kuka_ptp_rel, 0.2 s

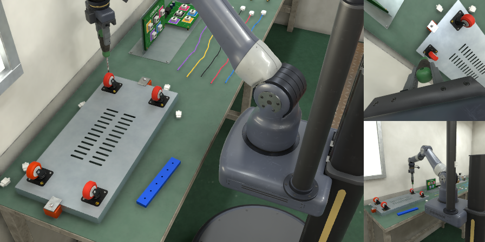R joints 11 56 42 0 82 -69, 663 -118 184, 0 0 -100, -85 53 0, 31. Torso joints 582. Base. Camera -57 944 1049, 27 -66 -70, -92 -39 0

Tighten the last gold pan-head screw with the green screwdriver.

PTP_REL {A1 -0.02, A2 0.21, A3 -0.43, A4 0.03, A5 0.25, A6 -24.21}
GRIP(21.2)
